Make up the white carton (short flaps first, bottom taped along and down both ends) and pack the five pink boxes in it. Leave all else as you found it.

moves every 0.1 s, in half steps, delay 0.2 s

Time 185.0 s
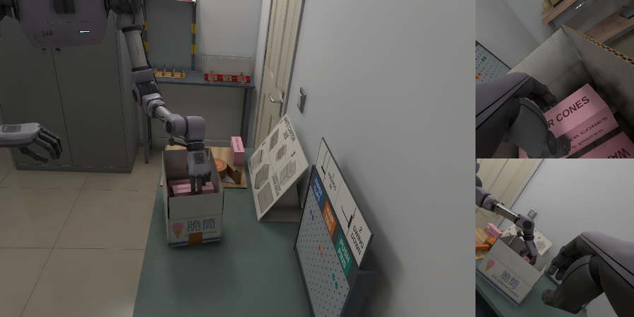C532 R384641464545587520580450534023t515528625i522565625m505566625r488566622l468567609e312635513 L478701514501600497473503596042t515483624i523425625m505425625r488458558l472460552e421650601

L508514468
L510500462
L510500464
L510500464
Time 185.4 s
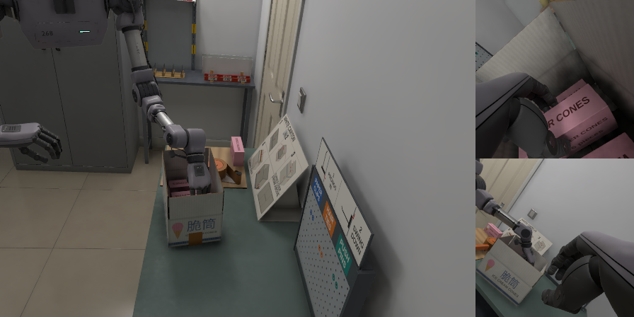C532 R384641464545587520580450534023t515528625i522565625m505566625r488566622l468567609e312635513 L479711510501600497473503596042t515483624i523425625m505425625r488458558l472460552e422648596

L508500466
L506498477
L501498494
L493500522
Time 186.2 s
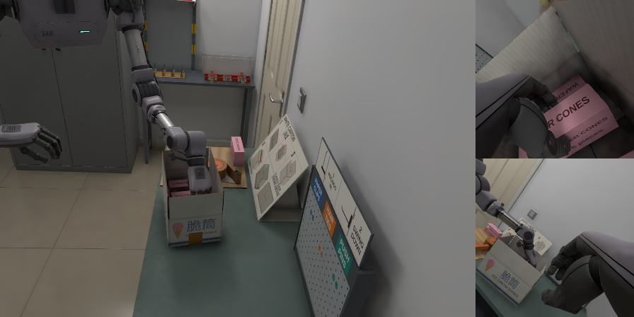C532 R384641464545587520580450534023t515528625i522565625m505566625r488566622l468567609e312635513 L480711508501600497473503596042t515483624i523425625m505425625r488458558l472460552e423646591

L488498554
L488500554
L488500549
L493500529
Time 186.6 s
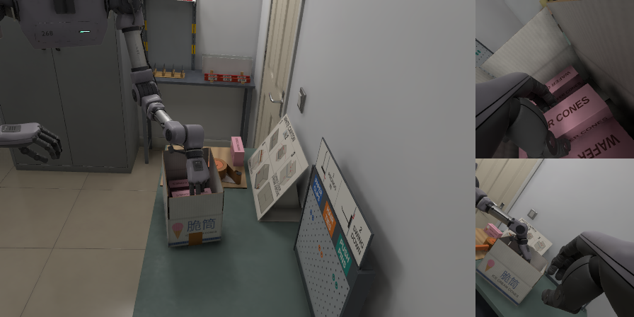C532 R384641464545587520580450534023t515528625i522565625m505566625r488566622l468567609e312635513 L477711520502600497473503596042t515483624i523425625m505425625r488458558l472460552e420651604

hold
L503500491
L505500479
L506500474
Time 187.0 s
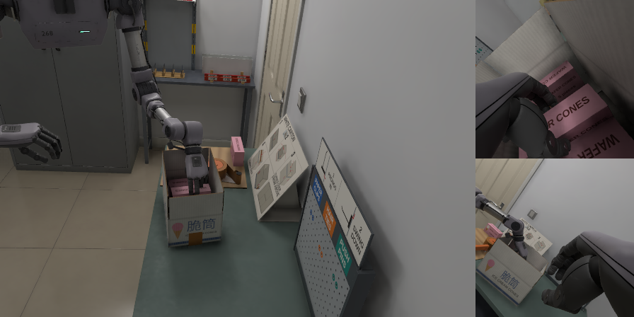C532 R384641464545587520580450534023t515528625i522565625m505566625r488566622l468567609e312635513 L476711525501600497473503596042t515483624i523425625m505425625r488458558l472460552e418653611

L506500477
L503500486
hold
hold
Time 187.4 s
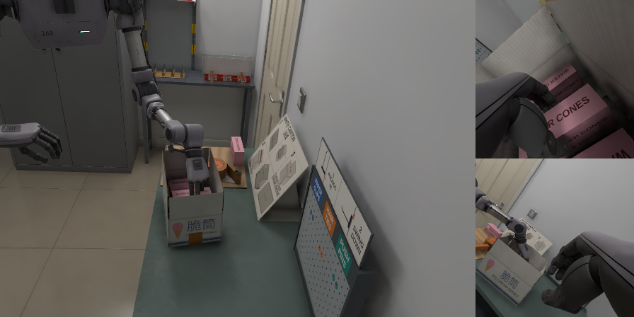C532 R384641464545587520580450534023t515528625i522565625m505566625r488566622l468567609e312635513 L477711520501600497473503596042t515483624i523425625m505425625r488458558l472460552e420652606

hold
hold
hold
L502498499
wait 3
L500510500
L498520501
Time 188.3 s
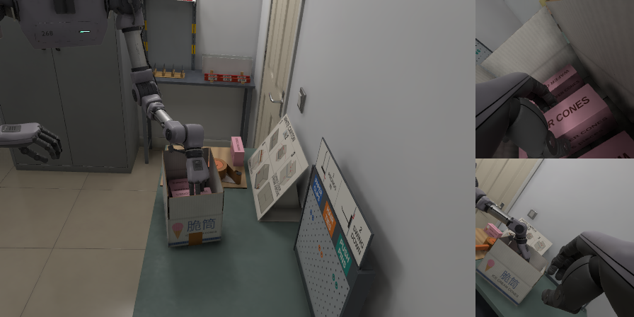C532 R384641464545587520580450534023t515528625i522565625m505566625r488566622l468567609e312635513 L477711520501600497473503596042t515483624i523425625m505425625r488458558l472460552e420652605

L498524501
L500524500
L500524500
L497522499
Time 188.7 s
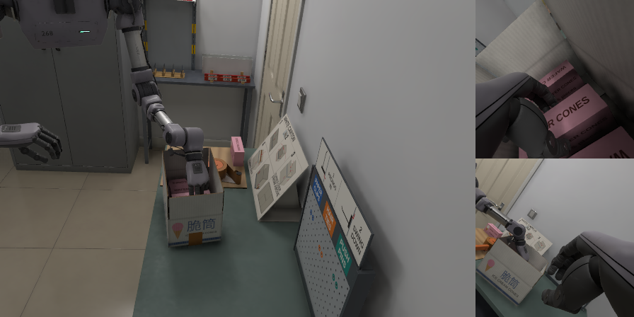C532 R384641464545587520580450534023t515528625i522565625m505566625r488566622l468567609e312635513 L477716520501600497473503596042t515483624i523425625m505425625r488458558l472460552e420652605

L498514501
L500504500
hold
hold
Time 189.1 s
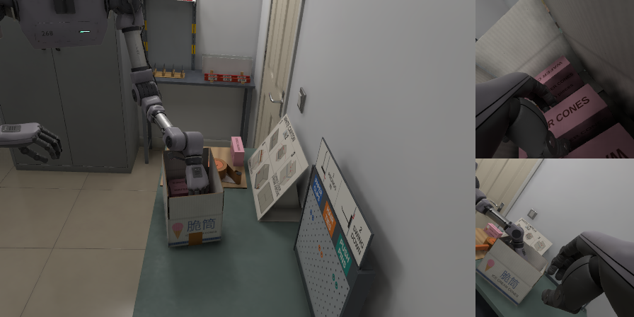C532 R384641464545587520580450534023t515528625i522565625m505566625r488566622l468567609e312635513 L477719519501600497473503596042t515483624i523425625m505425625r488458558l472460552e420651603

Lt500496500i500501500m500502500
Lt500501500i500501500m500501500
Li500499500m500499500
Lt500501500
Lt500501500i500499500m500499500
Lt500502500i500499500m500499500
Lt500504500i500497500m500497500
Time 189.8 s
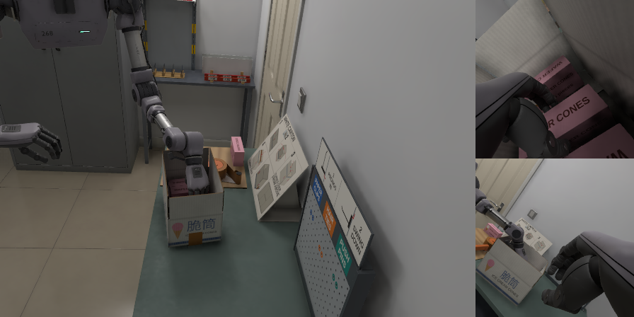C532 R384641464545587520580450534023t515528625i522565625m505566625r488566622l468567609e312635513 L477719519501600497473503596045t514484624i523424625m505424626r488458558l472460552e420651603

Lt500505500
hold
Lt500504500
hold
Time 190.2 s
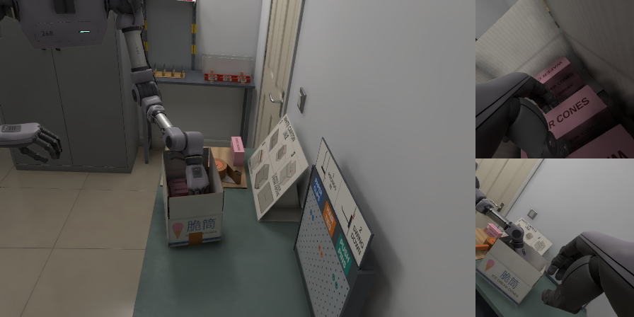C532 R384641464545587520580450534023t515528625i522565625m505566625r488566622l468567609e312635513 L477719519501600497473503596049t514485624i523422625m505421626r488458558l472460552e420651603

Lt500504500
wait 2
L499480503t500507499i500497500m500497500r500500501l500500501
L499456503t501509499i500496500m500496499r500501504l500501504
L500438500t501508499r500501505l500502505
L500430500t500504500i500498500m500498500r500501505l500502505
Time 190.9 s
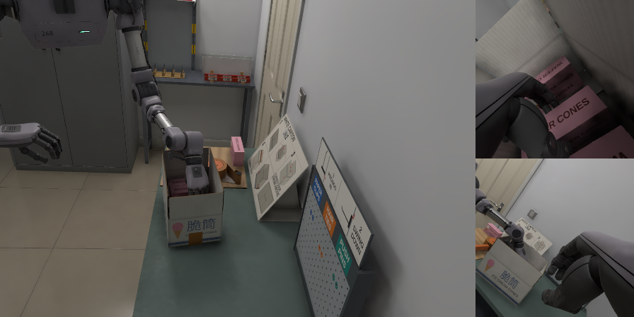C532 R384641464545587520580450534023t515528625i522565625m505566625r488566622l468567609e312635513 L477718520501600497473503596053t515488624i523420625m505420626r488458558l472460552e420652604

L502416499t500498501r500501504
L502406499t500495501r500501503l500500502
L499388498r500500502
L502376503501498502500l500500501
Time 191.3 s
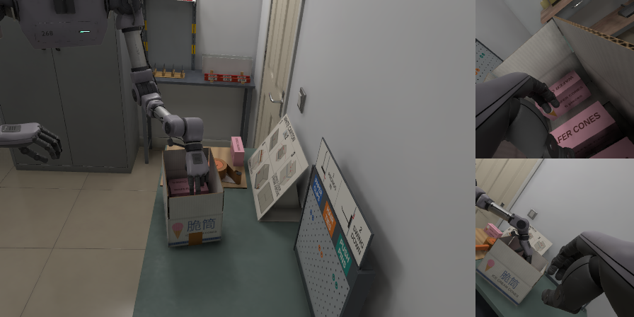C532 R384641464545587520580450534023t515528625i522565625m505566625r488566622l468567609e312635513 L477702520502600497473503596063t515495624i524417625m505416625r489460564l473463558e419652607

L517380529505484504500r500500501
L533402560510468508500
L550442592512454511500
L562482613514446510500
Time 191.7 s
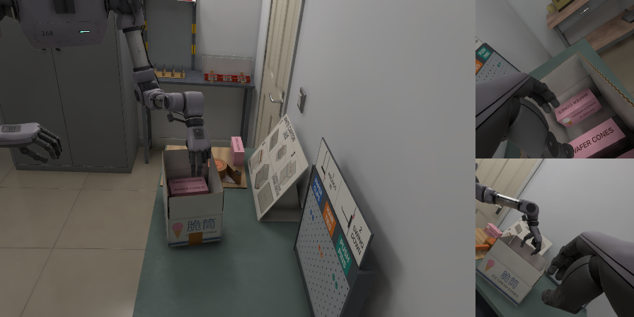C532 R384641464545587520580450534023t515528625i522565625m505566625r488566622l468567609e312635513 L478678522501600498469502595059t515490624i524417625m505416626r489460566l473462559e423651607

L565502621513444508500
L566504622511446505500
L567506624507446500500
L565512621506448498500
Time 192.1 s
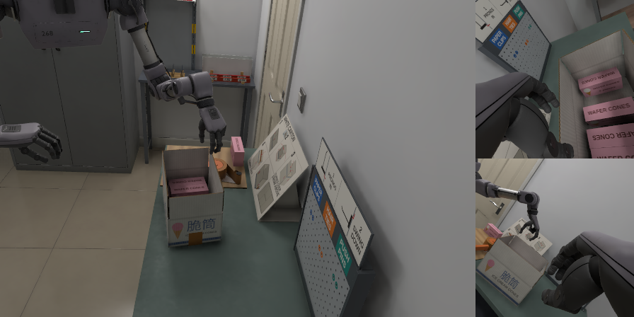C532 R384641464545587520580450534023t515528625i522565625m505566625r488566622l468567609e312635513 L489670544493600506437491577059t515490624i524417625m505416626r489460566l473462559e435649623

L561528618502450496500
L560542614500454493500
L557554613499458491500
L554558608496460491500
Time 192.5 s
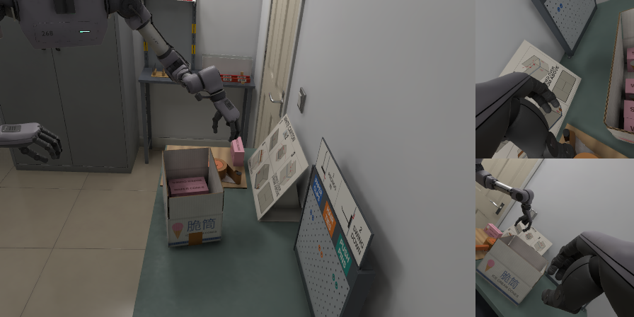C532 R384641464546587520580450534023t515528625i522565625m505566625r488566622l468567609e312635513 L503673571491599507412489547059t515490624i524417625m505416626r489460566l473462559e447638650

L553562607494462487500
L551560603494466487500
L532538565496478493500
L512510521498492497500
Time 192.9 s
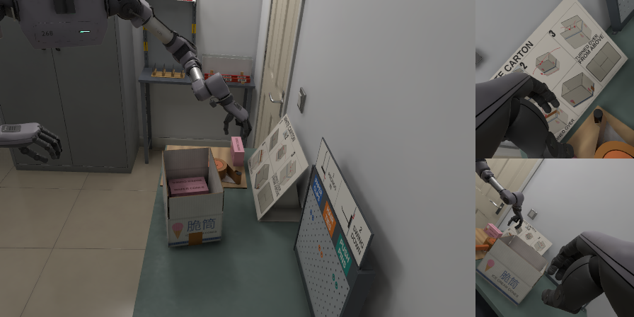C532 R384641464545587520580450534023t515528625i522565625m505566625r488566622l468567609e312635513 L516686594497600502402497518059t515490624i524417625m505416626r489460566l473462559e451624669

hold
L499500498
B500499501
B502496511
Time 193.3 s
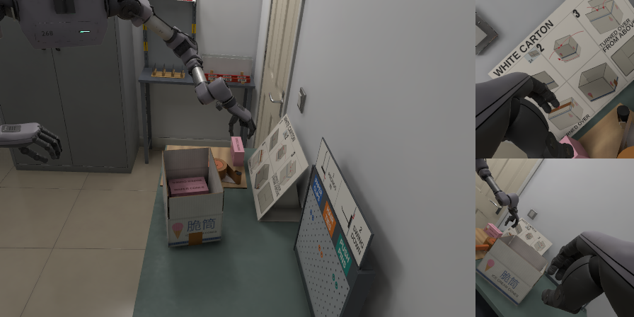C532 R384641464545587520580450534023t515528625i522565625m505566625r488566622l468567609e312635513 L520690603501600500400501509059t515490624i524417625m505416626r489460566l473462559e451621672

B506490528
B510483545
L499500498 B512479556
B512478557
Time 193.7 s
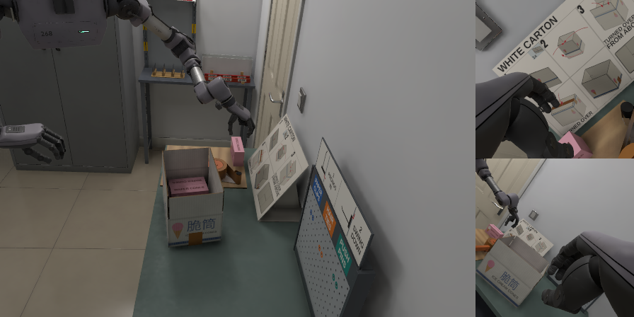C532 R388641464545587522579450537023t515528625i522565625m505566625r488566622l468567609e314635510 L519690607501600500400501505059t515490624i524417625m505416626r489460566l473462559e447622674

B511481550
B508487535
B504494516
hold
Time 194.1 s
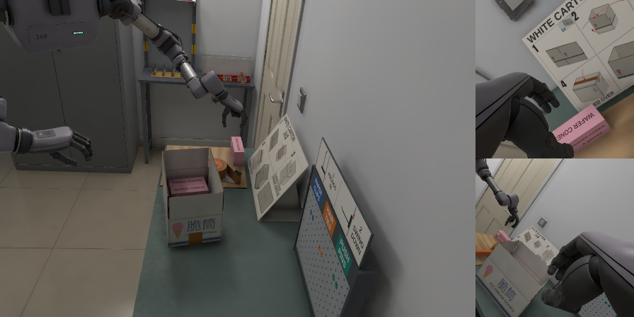C532 R406641463540587529571450549023t515528625i522565625m505566625r488566622l468567609e325635496 L511690626500600500401500489059t515490624i524417625m505416626r489460566l473462559e430621680

hold
hold
hold
hold
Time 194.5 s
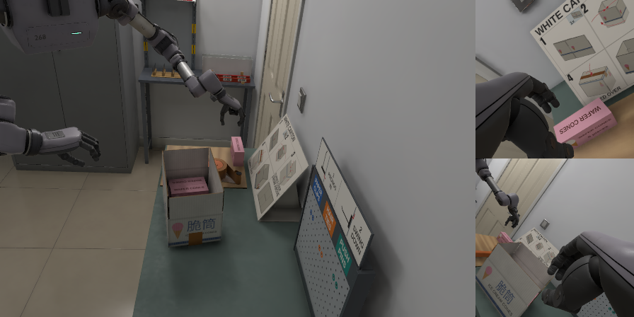C532 R409641463540587530570450551023t515528625i522565625m505566625r488566622l468567609e327635494 L510690629501600500401501486059t515490624i524417625m505416626r489460566l473462559e427621681

L514528500
L531558499
L534574496500502500500
L534570496
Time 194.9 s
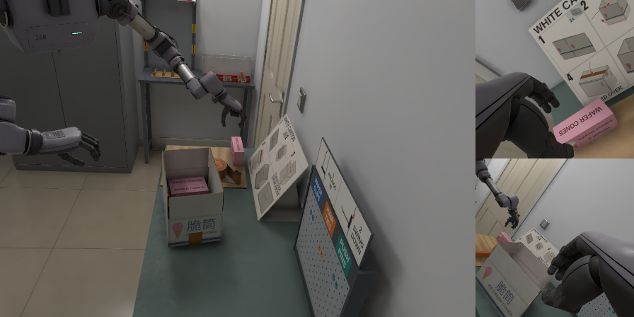C532 R409641464540587530570450551023t515528625i522565625m505566625r488566622l468567609e327635494 L511692629501600501401501486059t515490624i524417625m505416626r489460566l473462559e426624679

L528566498
L521560498
L512548499
L504538499
